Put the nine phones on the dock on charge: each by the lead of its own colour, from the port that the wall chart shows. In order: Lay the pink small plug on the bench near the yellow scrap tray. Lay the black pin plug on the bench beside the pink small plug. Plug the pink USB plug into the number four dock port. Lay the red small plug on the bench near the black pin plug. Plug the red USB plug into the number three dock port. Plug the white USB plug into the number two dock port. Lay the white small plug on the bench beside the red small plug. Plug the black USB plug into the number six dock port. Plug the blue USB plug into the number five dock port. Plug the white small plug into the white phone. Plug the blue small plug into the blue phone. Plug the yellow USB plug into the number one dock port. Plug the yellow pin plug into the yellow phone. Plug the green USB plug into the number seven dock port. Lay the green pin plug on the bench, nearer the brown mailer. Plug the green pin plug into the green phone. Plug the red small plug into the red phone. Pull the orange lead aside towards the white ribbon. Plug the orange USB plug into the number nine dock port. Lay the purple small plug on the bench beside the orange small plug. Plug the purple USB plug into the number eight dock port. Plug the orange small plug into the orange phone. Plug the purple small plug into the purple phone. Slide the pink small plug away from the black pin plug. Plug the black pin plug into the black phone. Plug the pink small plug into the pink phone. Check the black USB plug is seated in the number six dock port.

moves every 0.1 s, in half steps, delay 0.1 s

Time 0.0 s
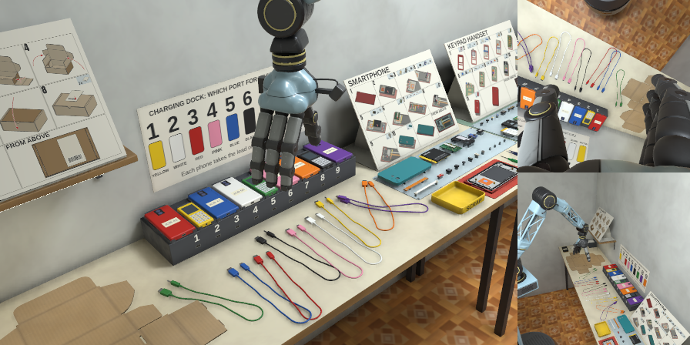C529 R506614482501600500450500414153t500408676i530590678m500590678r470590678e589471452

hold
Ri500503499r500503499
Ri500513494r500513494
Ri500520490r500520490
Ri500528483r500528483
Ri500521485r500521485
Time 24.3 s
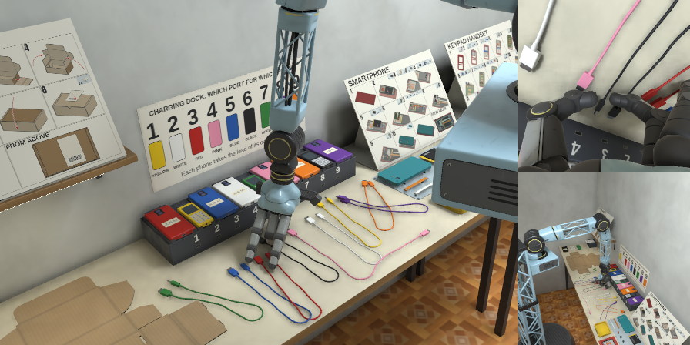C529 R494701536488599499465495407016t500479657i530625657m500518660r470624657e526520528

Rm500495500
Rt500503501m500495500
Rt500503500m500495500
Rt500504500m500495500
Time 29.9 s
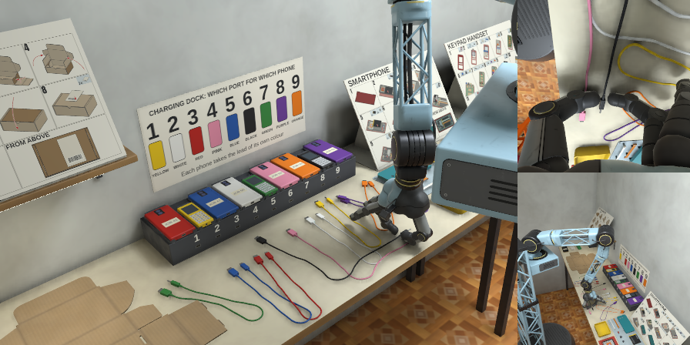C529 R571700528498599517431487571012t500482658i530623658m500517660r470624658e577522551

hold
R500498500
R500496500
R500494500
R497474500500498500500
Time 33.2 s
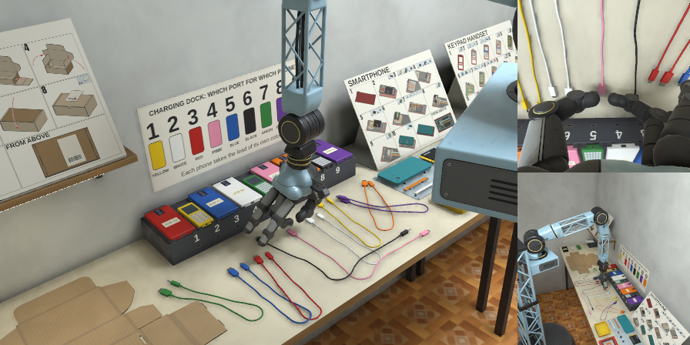C529 R506692536490599505420495441013t500481658i530625657m500517660r470624657e525508524

R505544494
R502532499
R502520499
R500512500
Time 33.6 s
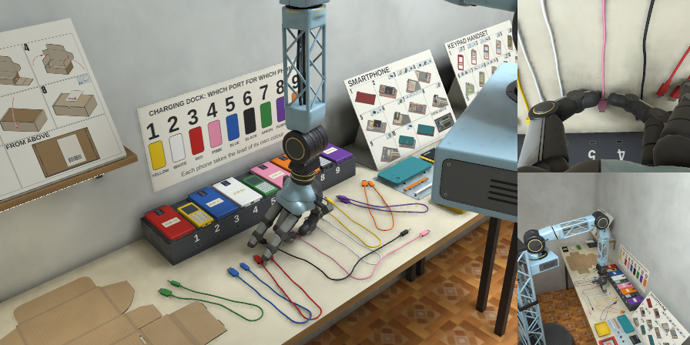C529 R507701535489599505420495440013t500481658i530625657m500517660r470624657e524516525

R500506500
hold
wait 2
Rt500504501m500497500
Rt500505501m500495500
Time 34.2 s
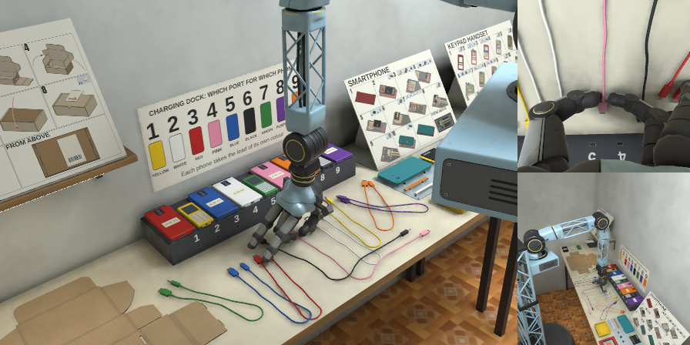C529 R507701535489599505420495440012t500482657i530625657m500517660r470624657e523518525

Rt500505501m500495500
Rt500504501m500495500
Rt500503500m500495500
Rt500503500m500495500
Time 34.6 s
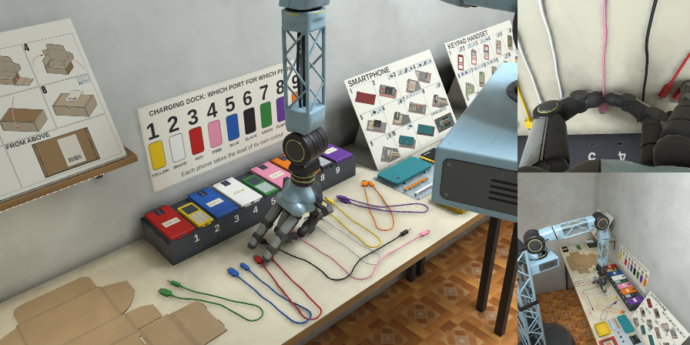C529 R507701536489599506420495440002t500487657i530625657m500512660r470624657e523518525

R500498500t500503500
R502488499t500501499i500499501m500496498
R502474499t500507496i500495504m500488493r500495504
R500460500i500493506m500487492r500493506
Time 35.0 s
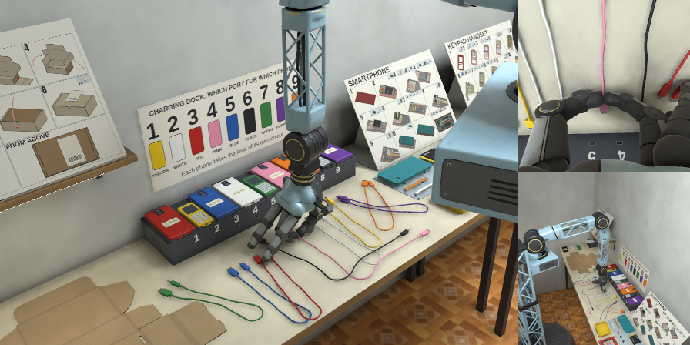C529 R507700535489599505420495440000t500488658i530624657m500509660r470624657e524515525

R498462501t500506497i500492506m500490494r500493506
R500476500t500504498i500492506m500492496r500492506
R500488500t500503498i500492506m500495497r500492506
hold
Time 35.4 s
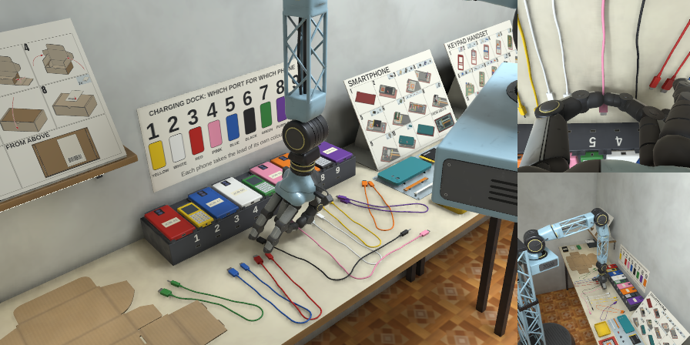C529 R507693535489599506420495440000t500489658i530615664m500508660r470615665e525509524

R500498500i500495504r500496502
hold
Ri500499501
hold
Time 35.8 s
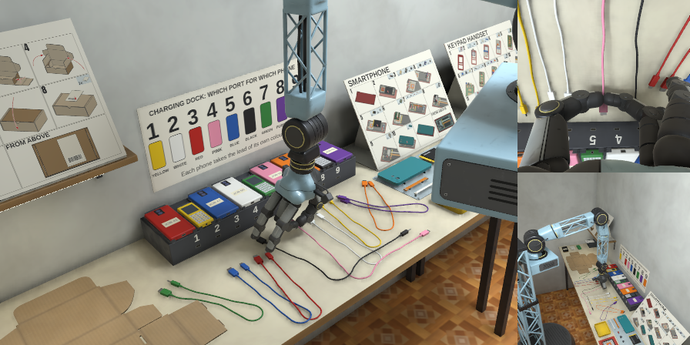C529 R507693535489599505420495440000t500489658i530610669m500508660r470609668e525509524

hold
R482478503499498498500
R460464506498496497500i500501499r500501500
R434484515497494492500
R423520523496494491500
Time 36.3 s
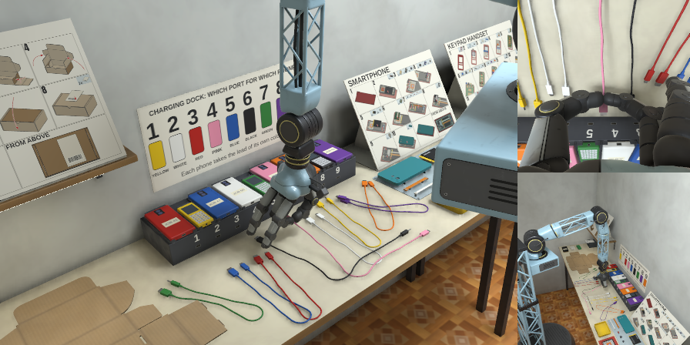C529 R503689536490599505421495439000t500489658i530610669m500508660r470610668e524506522

R438534527497496492500m500494497
R467530523
R488518514500498500500
R493508507t500504498i500497502m500493496r500497501
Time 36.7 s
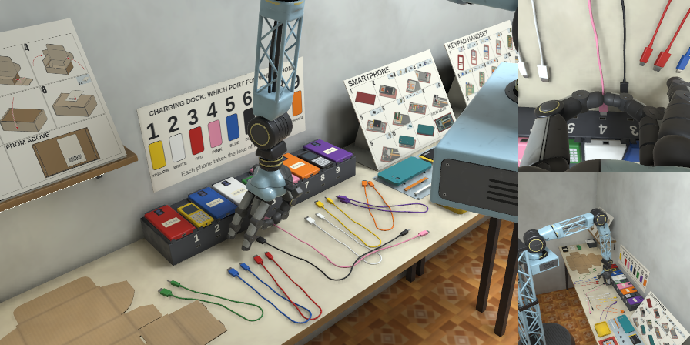C529 R491694541496600502423498437000t500489658i530611668m500508660r470611668e519514520

R496504505i500495503m500492495r500496502
Rt500505497i500493504m500491495r500494503
Rt500503498m500494497
R500500500i500501500r500500501
